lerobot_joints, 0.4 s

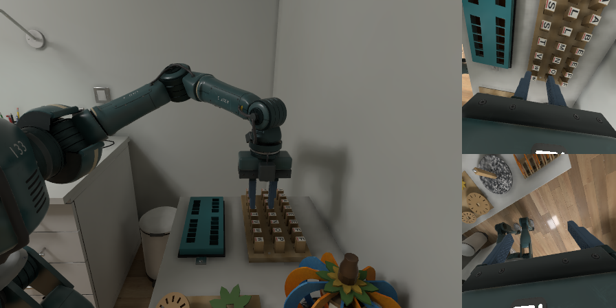R joints 163 57 -135 95 -55 108 -152, 373 -361 290, 0 0 -100, 0 -100 0, 110. L joints 123 41 -125 84 -64 82 -41, 519 266 106, 0 0 -100, 97 26 0, 32. Torso joints 265. Base. Camera 564 -266 432, -20 91 -36, 97 22 1
{"right_j1.pos": 162.8, "right_j2.pos": 56.7, "right_j3.pos": -135.3, "right_j4.pos": 94.6, "right_j5.pos": -54.6, "right_j6.pos": 108.0, "right_j7.pos": -151.6, "right_grip.pos": 100, "left_j1.pos": 123.1, "left_j2.pos": 40.6, "left_j3.pos": -125.0, "left_j4.pos": 84.5, "left_j5.pos": -64.3, "left_j6.pos": 81.5, "left_j7.pos": -40.5, "left_grip.pos": 29, "t1.pos": 264.6, "forward.pos": 0.0, "left.pos": 0.0, "turn_left.pos": 0.0}

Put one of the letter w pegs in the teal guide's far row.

{"right_j1.pos": 162.9, "right_j2.pos": 56.7, "right_j3.pos": -135.3, "right_j4.pos": 94.6, "right_j5.pos": -54.6, "right_j6.pos": 108.0, "right_j7.pos": -151.6, "right_grip.pos": 100, "left_j1.pos": 121.1, "left_j2.pos": 40.7, "left_j3.pos": -125.2, "left_j4.pos": 86.2, "left_j5.pos": -65.6, "left_j6.pos": 78.7, "left_j7.pos": -39.1, "left_grip.pos": 29, "t1.pos": 264.6, "forward.pos": 0.0, "left.pos": 0.0, "turn_left.pos": 0.0}
